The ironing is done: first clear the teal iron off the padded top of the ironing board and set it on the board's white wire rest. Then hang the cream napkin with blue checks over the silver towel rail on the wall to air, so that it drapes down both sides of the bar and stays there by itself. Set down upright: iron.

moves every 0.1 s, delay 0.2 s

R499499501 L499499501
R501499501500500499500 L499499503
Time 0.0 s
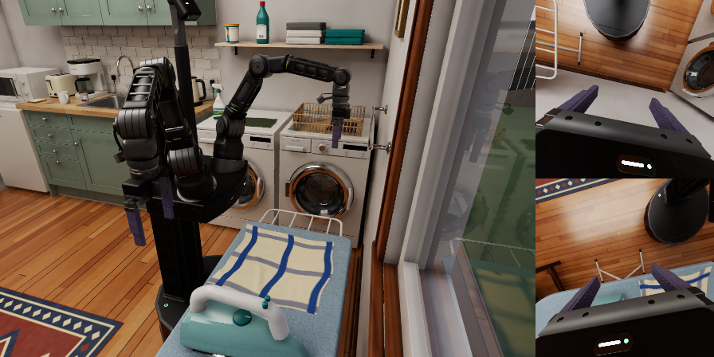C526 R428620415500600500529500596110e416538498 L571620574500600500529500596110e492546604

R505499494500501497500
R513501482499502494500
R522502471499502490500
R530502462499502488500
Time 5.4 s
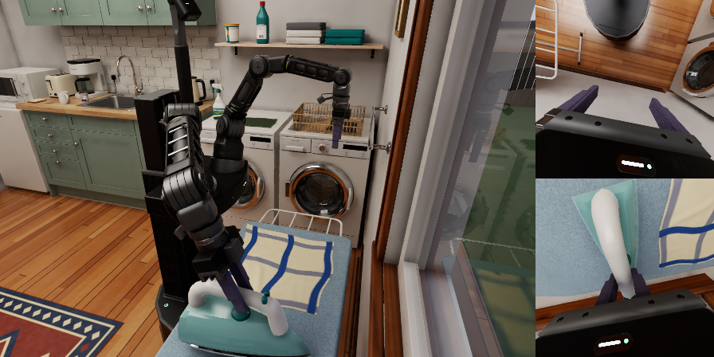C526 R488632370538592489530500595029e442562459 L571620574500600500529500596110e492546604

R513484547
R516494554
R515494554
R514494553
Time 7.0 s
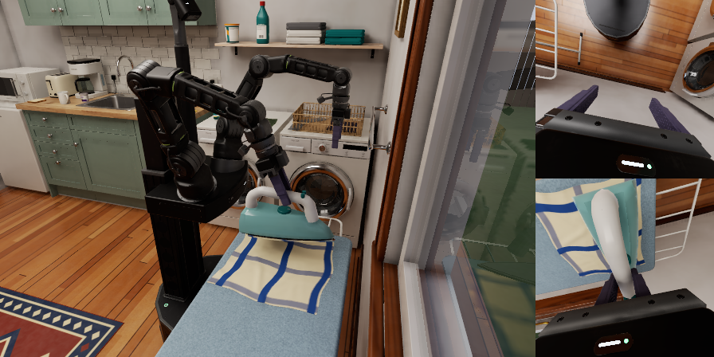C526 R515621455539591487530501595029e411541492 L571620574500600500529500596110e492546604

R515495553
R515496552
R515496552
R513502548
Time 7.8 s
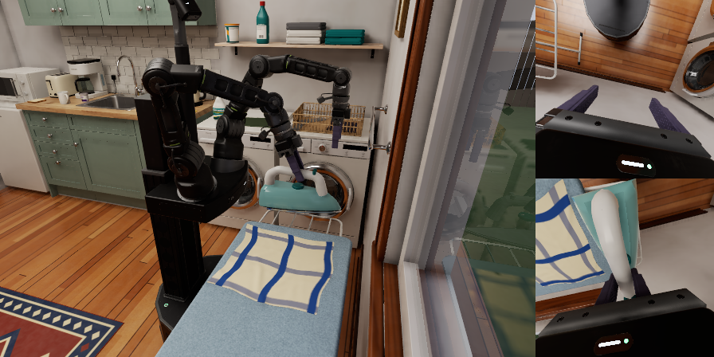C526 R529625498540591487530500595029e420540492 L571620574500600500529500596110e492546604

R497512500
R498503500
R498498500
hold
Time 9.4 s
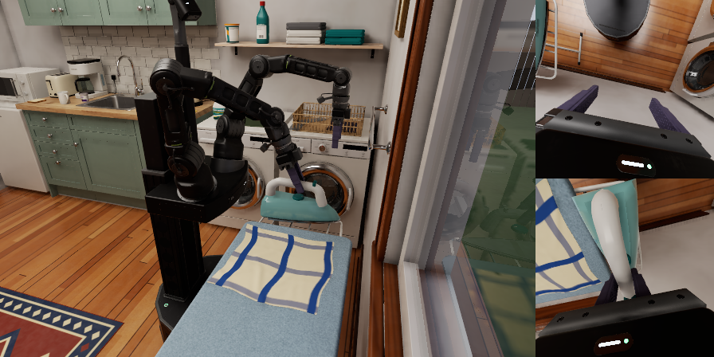C526 R529637498539591488530500595029e426540490 L571620574500600500529500596110e492546604

R498506502
R498504501
hold
hold
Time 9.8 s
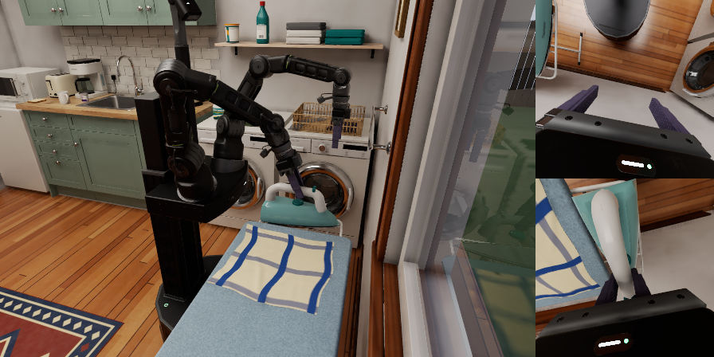C526 R529642499539591488530500595029e429540490 L571620574500600500529500596110e492546604

R499501501500500500529
hold
hold
hold
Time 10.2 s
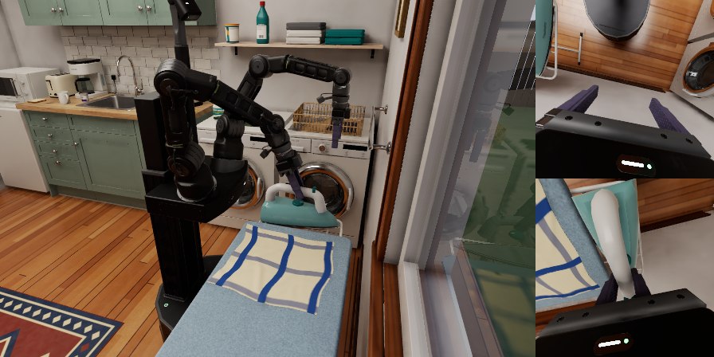C526 R529642499539591488530500595029e429540490 L571620574500600500529500596110e492546604

hold
hold
hold
hold
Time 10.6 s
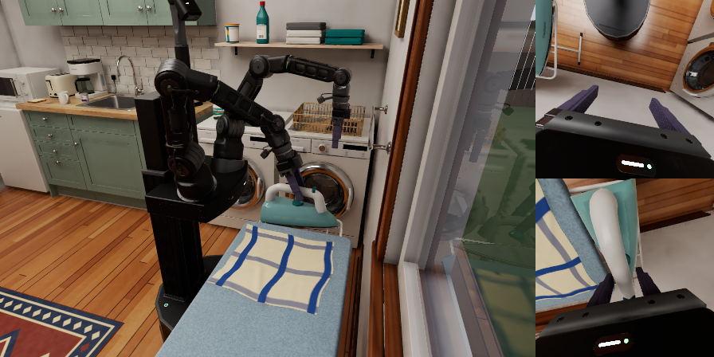C526 R529643499539591488530500595053e430540490 L571620574500600500529500596110e492546604

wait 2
R495488502
R491474503
R487463503
R484460501500500501500
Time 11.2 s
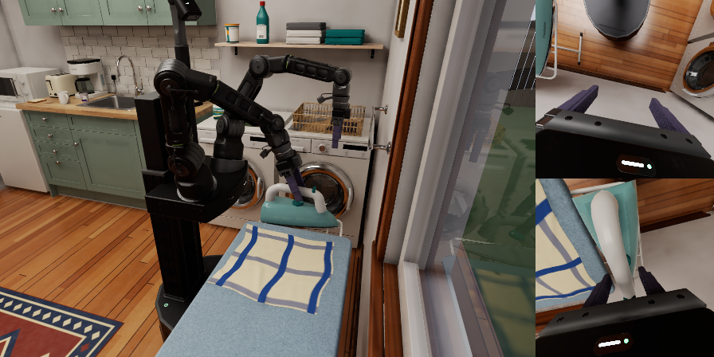C526 R528641499539591488530500595058e428540490 L571620574500600500529500596110e492546604

R483463490501500505500
R484470476503501509500
R486487462504501512500
R489503454504501514500
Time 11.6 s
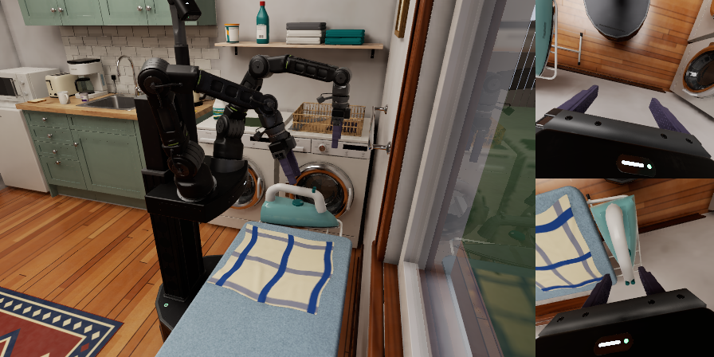C526 R522624498537592488530500595058e416540493 L571620575500600500529500596110e492546604

R491516453504501513500
R492525456504502512500
R493533462503502510500
R494539468502501509500 L499499501
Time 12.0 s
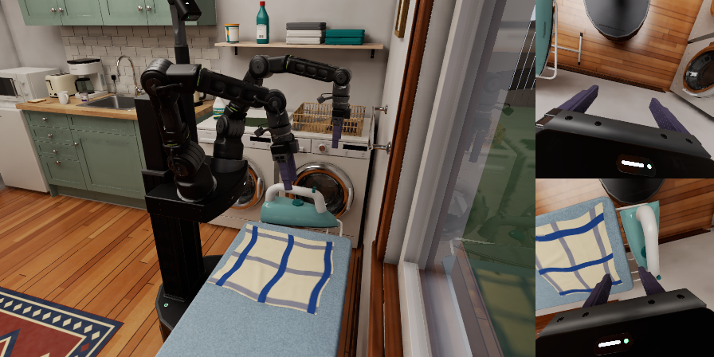C526 R517624479518598494531500595058e422540490 L571620574500600500529500596110e492546604

R495539473502500507500
R495534478501500505500
R496523485500501503500
R497512492500501502500
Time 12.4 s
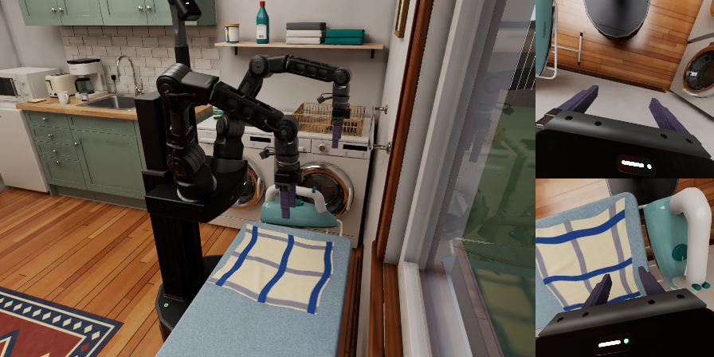C526 R515641464504600499532499595058e435543484 L571620574500600500529500596110e492546604

R499504498500500501500
hold
hold
hold
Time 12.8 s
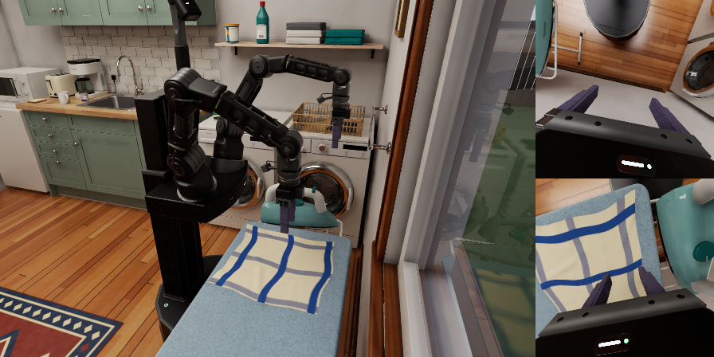C526 R514648460500600500533500594058e440545481 L571620574500600500529500596110e492546604

R499499500
R499501500
R500510500500501500500
R500521501500502500500
R500528501500502500500
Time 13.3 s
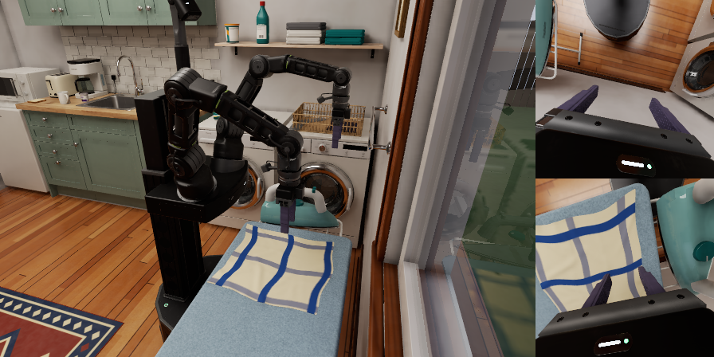C526 R514648460500600500533500594058e440545481 L571620574500600500529500596110e492546604

R501529500500502500500
R500522500500502499500
R499514500
R499509501
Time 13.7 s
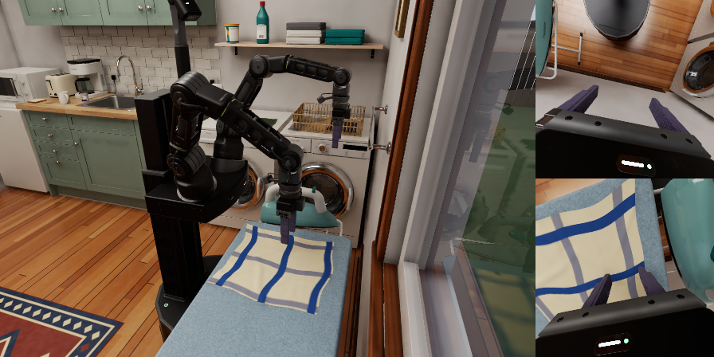C526 R515660460499600500536500593058e445548479 L571620574500600500529500596110e492546604

R499507501
hold
R499502500
hold
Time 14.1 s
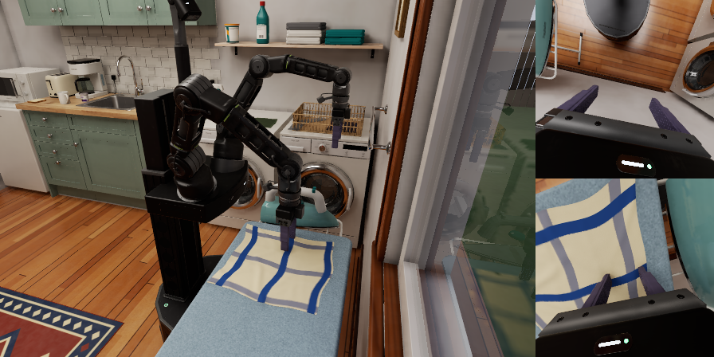C526 R515665460500600500537500593058e447549478 L571620574500600500529500596110e492546604

hold
R499502500500500500490
R499502499500500500490
R499502499500500500490
R499502500500500500490
R499502500500500500490
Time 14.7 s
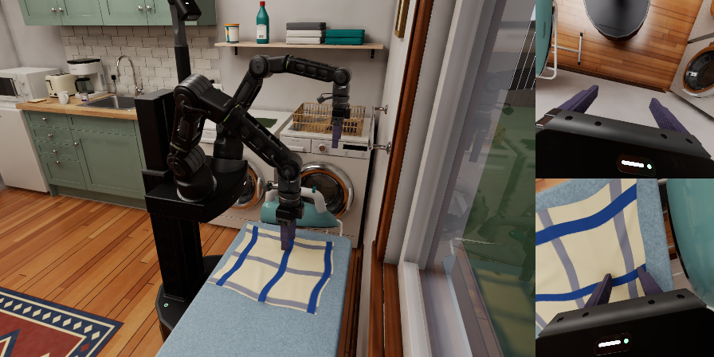C526 R515665459500600500537500593050e447549478 L571620575500600500529500596110e492546604

R499502500500500500490
R498502501500500500490
R498502501500500500490
R498502501500500501490
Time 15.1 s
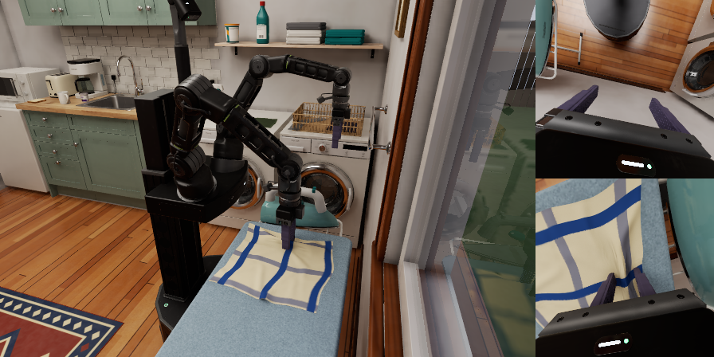C526 R515665459500600500537500593040e447549478 L571620574500600500529500596110e492546604

R498502501500500501490
R498502500500500500490
R498502500500500500490
R498502500500500500492
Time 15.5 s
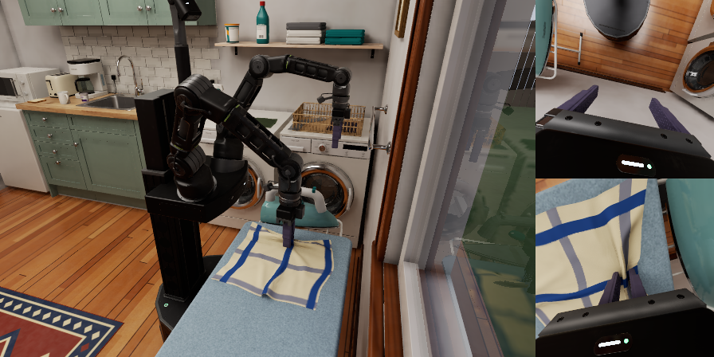C526 R515665459500600500537500593017e447549478 L571620575500600500529500596110e492546604

R499502500500500500494
hold
hold
hold
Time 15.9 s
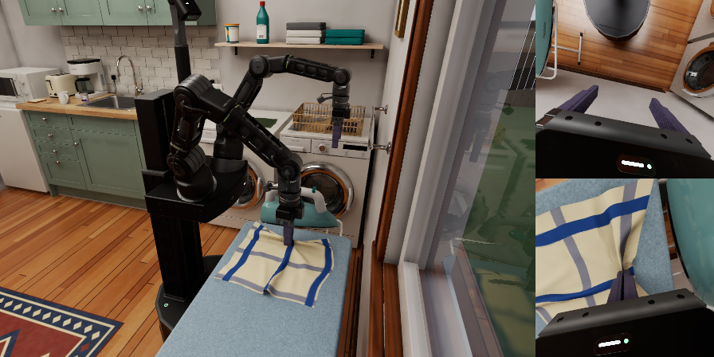C526 R515665459500600500537499593002e447549478 L571620574500600500529500596110e492546604

R499489501 L500500512
R499475501 L500500524
R500462501498499500500 L500499533
R500456500497497499500 L500499539
R503454498494495497500 L500499541
